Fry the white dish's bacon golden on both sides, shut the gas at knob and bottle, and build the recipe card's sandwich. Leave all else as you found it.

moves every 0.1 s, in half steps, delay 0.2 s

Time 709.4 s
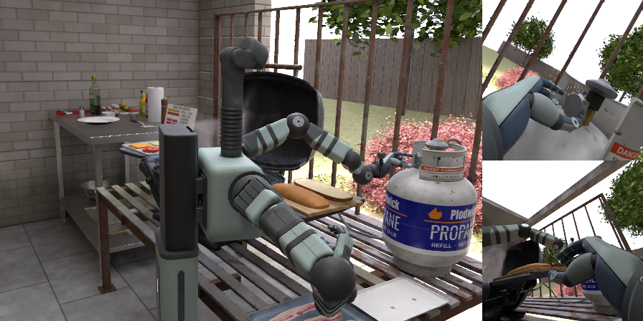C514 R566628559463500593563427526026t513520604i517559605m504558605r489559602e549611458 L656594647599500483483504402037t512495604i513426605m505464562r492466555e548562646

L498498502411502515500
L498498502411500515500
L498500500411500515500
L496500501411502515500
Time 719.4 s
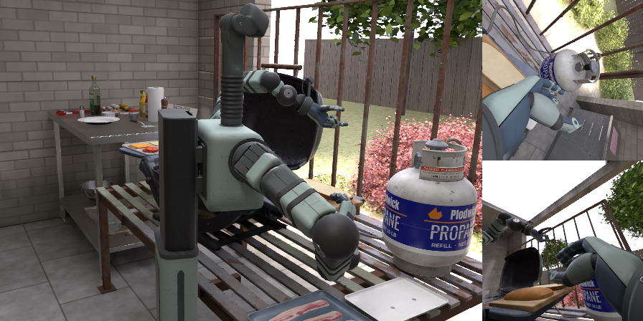C514 R566602559463500593563427526026t513520604i517559605m504558605r489559602e549586458 L587551626585500447466423446039t512496604i513426605m506463562r492466555e496527684

R498458500e502460502 L498458500e502460500
R498458500e500462502 L498460500e502460500
R498458500e500460500 L498458500e502458500
R498458498e500458502 L496456501e502458500
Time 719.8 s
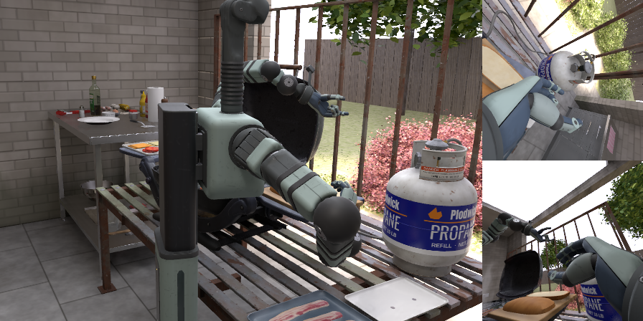C514 R567592559463500593563427526026t513520604i517559605m504558605r489559602e549576458 L587541626585500447466423446039t512496604i513426605m506463562r492466555e496518684

R496458499e502458502 L496456499e502458500
R496458501e502460502 L496460501e502458500
R498464500e503464504 L498466500e504460501
R498476500e505474505 L498476500e504468501
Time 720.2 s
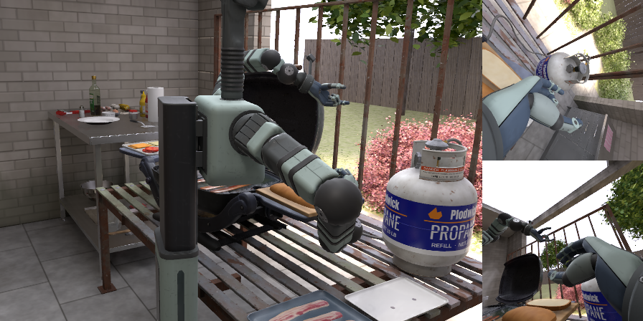C514 R566584559463500593563427526026t513520604i517559605m504558605r489559602e549567458 L586533626585500447466423446039t512496604i513426605m506463562r492466555e496509684

R498488500 L498488500e504486501
Le502498500
R498498500
hold
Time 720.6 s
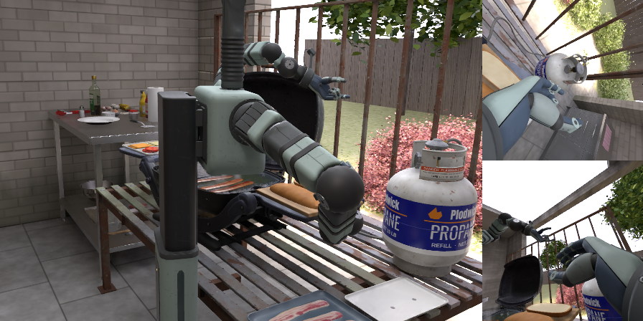C514 R566581559463500593563427526026t513520604i517559605m504558605r489559602e549563458 L587530626585500447466423446039t512496604i513426605m506463562r492466555e496505684

hold
R502502514495498495500
R507506531488496488500
R514508548479494483500
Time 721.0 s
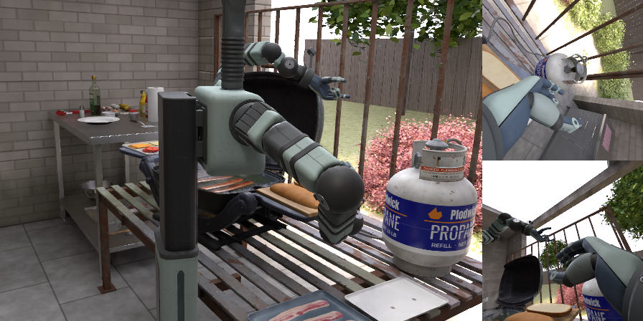C514 R567581560462502592562427527026t513520604i517559605m504558605r489559602e550563459 L586529626585500447466423446039t512496604i513426605m506463562r492466555e496505684

R516510558475492482500
R517510562472492480500
R517512564472492478500
R519512564472492478500
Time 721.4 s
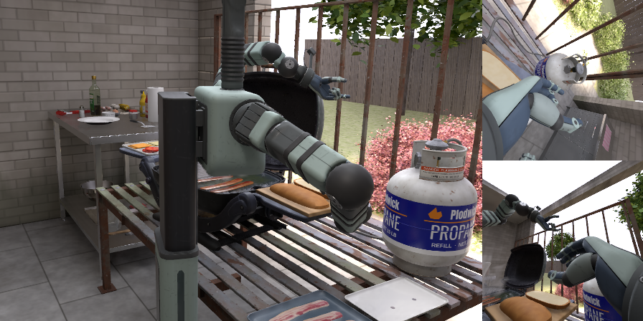C514 R570584572459523588550425543026t513520604i517559605m504558605r489559602e557562463 L587529626585500447466423446039t512496604i513426605m506463562r492466555e496505684

R519512564472492478500
R517512564472492478500
R517512564472492480500e547488549
R515512566472492480500e548486555
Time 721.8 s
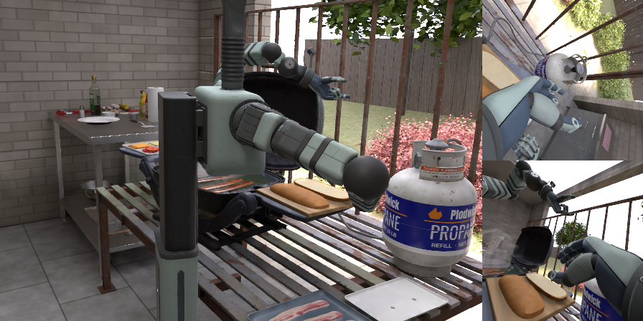C514 R575589587459550576533430564026t513520604i517559605m504558605r489559602e567559471 L587529626585500447466423446039t512496604i513426605m506463562r492466555e496505684

R515512566472492478500e549480561
R515512564472492478500
R515512564472492478500
R515512564472492478500
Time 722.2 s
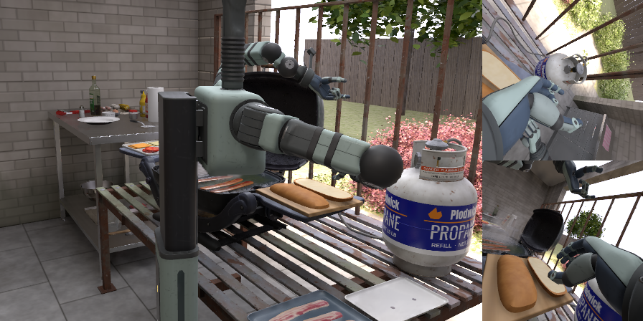C514 R579592599463568563521440577026t513520604i517559605m504558605r489559602e577555484 L587529626585500447466423446039t512496604i513426605m506463562r492466555e496505684

R515512566472492478500
R515514566472492478500
R515514564472492478500
R515514564472492480500
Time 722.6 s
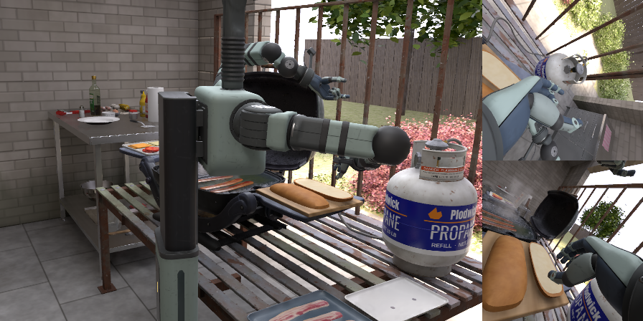C514 R583596613472585545507455589026t513520604i517559605m504558605r489559602e586547503 L587529626585500447466423446039t512496604i513426605m506463562r492466555e496504684

R513514565472492480500
R513514565472492478500e498466606
R515514564472492478500e488472610
R515514562474492478500
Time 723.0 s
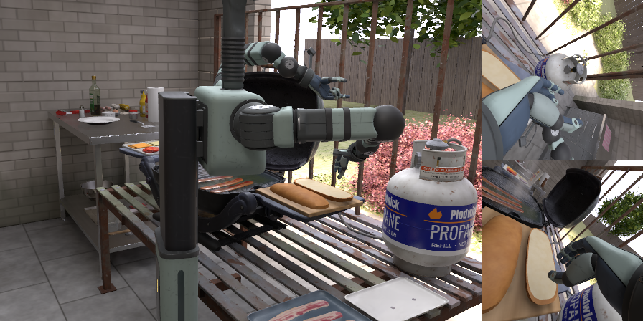C514 R587600627484596524495475597026t513520604i517559605m504558605r489559602e587539526 L587529626585500447466423446039t512496604i513426605m506463562r492466555e496504684

R512514559476492480500
R508510547481494483500
R506508534486496488500
R505502515493498493500
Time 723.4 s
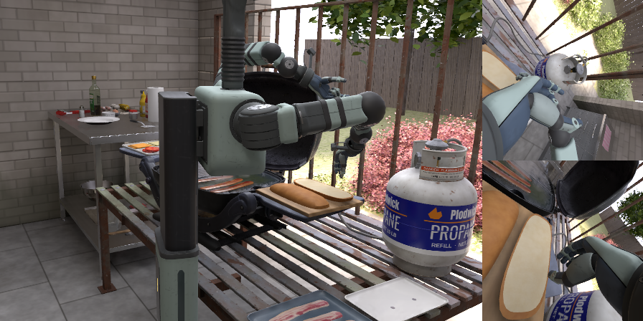C514 R591603639497600505488494599026t513520604i517559605m504558605r489559602e581534548 L586529626585500447466423446039t512496604i513426605m506463562r492466555e496504684

hold
hold
hold
hold
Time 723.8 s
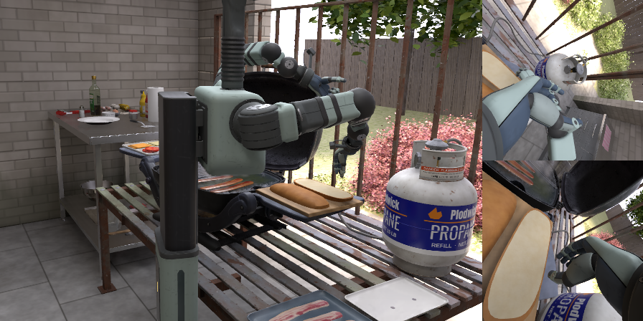C514 R592604642500600502487498599026t513520604i517559605m504558605r489559602e579533553 L587529626585500447466423446039t512496604i513426605m506463562r492466555e496504684

hold
R497500496
R497498494
hold
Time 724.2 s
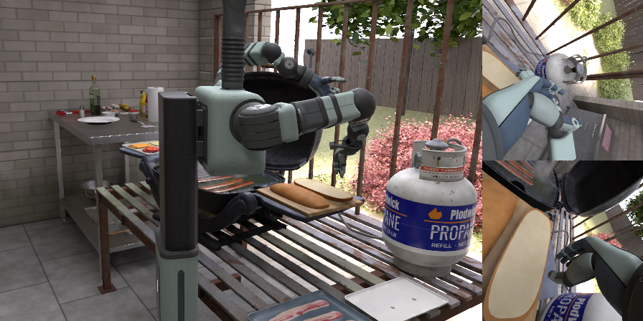C514 R592604642500600502486498599026t513520604i517559605m504558605r489559602e579533553 L586529626585500447466423446039t512496604i513426605m506463562r492466555e496504684

hold
hold
hold
B500501500
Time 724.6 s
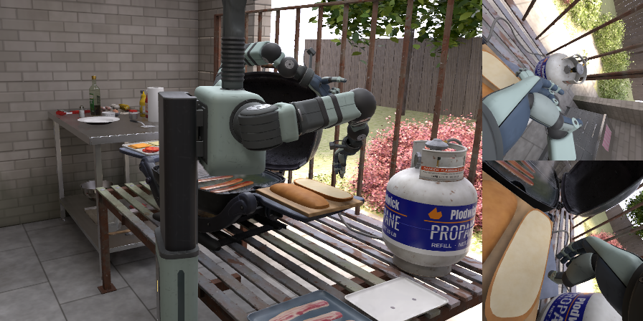C514 R592604641500600502487498599026t513520604i517559605m504558605r489559602e579533552 L587529626585500447466423446039t512496604i513426605m506463562r492466555e496504684

B499504501
B498508503
B497512505
B496516506
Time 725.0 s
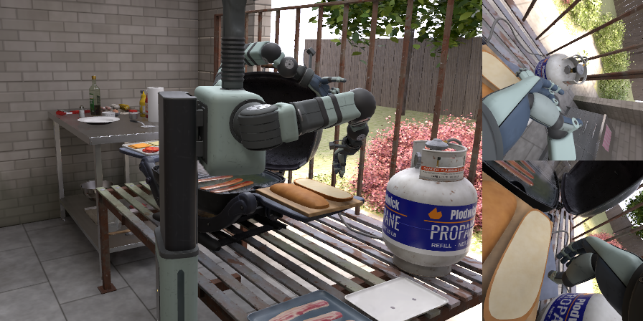C514 R590604644500600502486498599026t513520604i517559605m504558605r489559602e578533554 L585529628585500448467423445039t512496604i513426605m506463562r492466555e495504686

B495521508
B494525509
B493528511
B492531512
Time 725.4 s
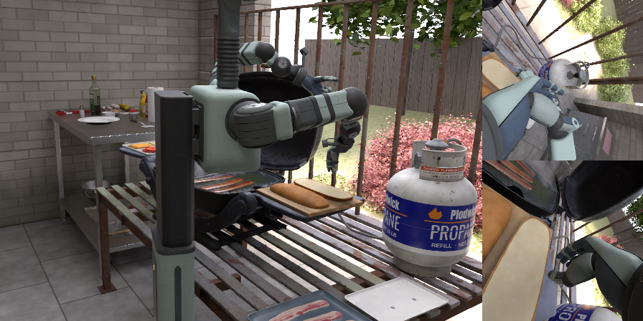C514 R584604653500600502484498599026t513520604i517559605m504558605r489559602e574533564 L580529638586500450468423445039t512496604i513426605m506463562r492466555e488504694

B491535513
B490539515
B489542516
B488545517
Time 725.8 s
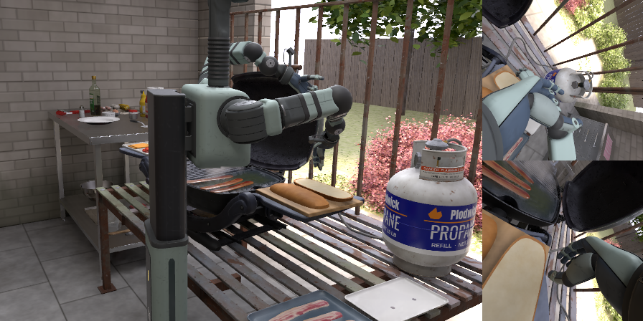C514 R571604673500600502479498598026t513520604i517559605m504558605r489559602e566533581 L567529658589500454470423443039t512496604i513426605m506463562r492466555e475504707

B487548518
B486551520
B486553521
B486555521
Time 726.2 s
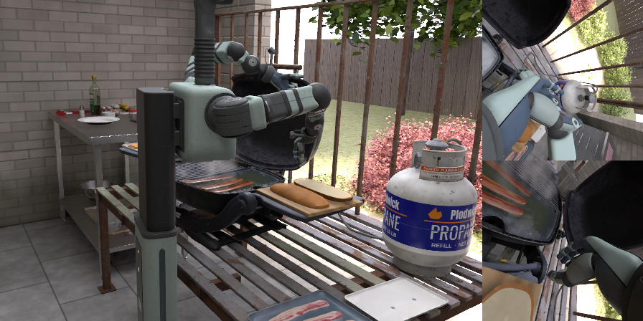C514 R556604694499600502475498597026t513520604i517559605m504558605r489559602e554533604 L553529678591500458473423442039t512496604i513426605m506463562r492466555e456504725

B485557522
B484559522
B484561523
B484562524
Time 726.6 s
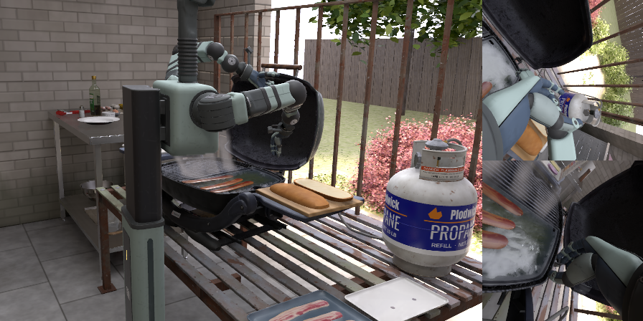C514 R534604721499600502468498595026t513520604i517559605m504558605r489559602e538533631 L532529705593500464477423440039t512496604i513426605m506463562r492466555e432504745

B483563525
B483563524
B483564524
B483564524
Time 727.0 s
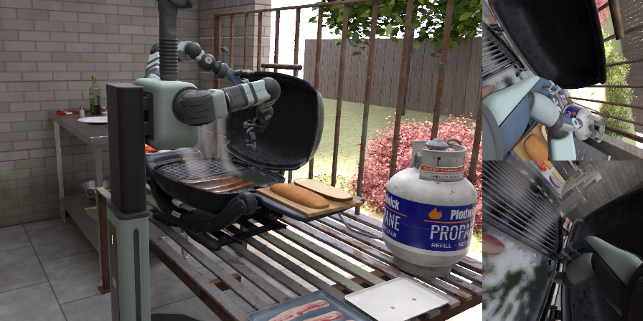C514 R504604752499600502460498592026t513520604i517559605m504558605r489559602e519533659 L503529736596500472482423439039t512496604i513426605m506463562r492466555e404504765

B483564525
B483564525
B483563524
B483562523
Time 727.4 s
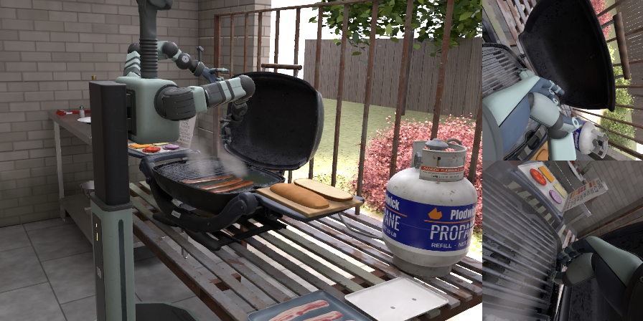C514 R479604775499600502454498589026t513520604i517559605m504558605r489559602e497533687 L479529759598500479486423438039t512496604i513426605m506463562r492466555e374504783

B484561523
B484560523
B485558522
B485556521
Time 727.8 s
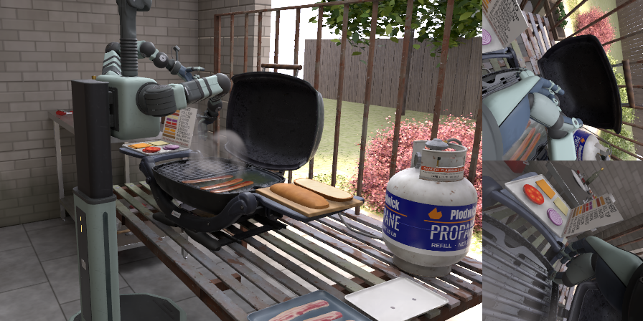C514 R446604800499600502448498585026t513520604i517559605m504558605r489559602e474533711 L447529784599500486491423437039t512496604i513426605m506463562r492466555e345504799

B486554521
B486551520
B487549519
B488546518
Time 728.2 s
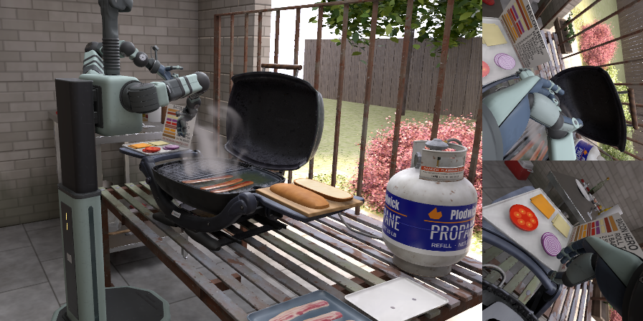C514 R419604818499600501442498582026t513520604i517559605m504558605r489559602e452533731 L421529803600500493495423436039t512496604i513426605m506463562r492466555e318504811

B489543516
B490540515
B491536514
B491533513
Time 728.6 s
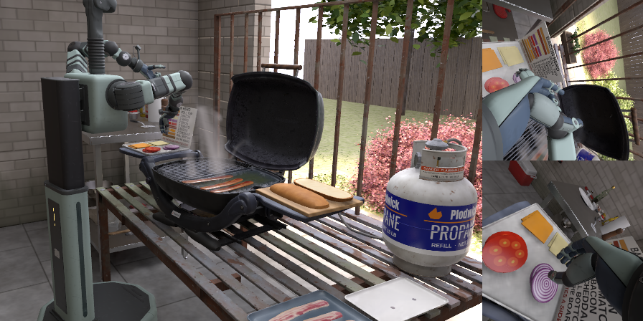C514 R399604830499600501439498579026t513520604i517559605m504558605r489559602e433533747 L402529814600500497498423436039t512496604i513426605m506463562r492466555e296504819

B492530511
B494526510
B495521508
L503500495 B495518507
